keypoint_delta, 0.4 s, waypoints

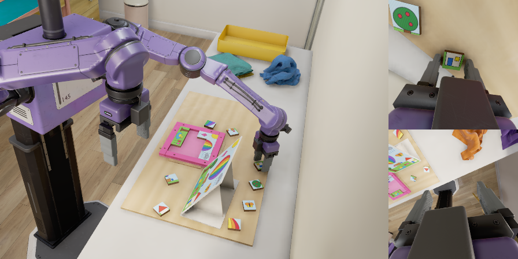R -103 527 606, 0 100 0, -53 0 -85, 94. L 317 952 1031, 0 100 0, -34 0 94, 51. Base. Camera 1781, 4 62 78, 100 -7 0

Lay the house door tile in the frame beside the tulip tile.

R500500500 L499500499509501478493500524 B500500500
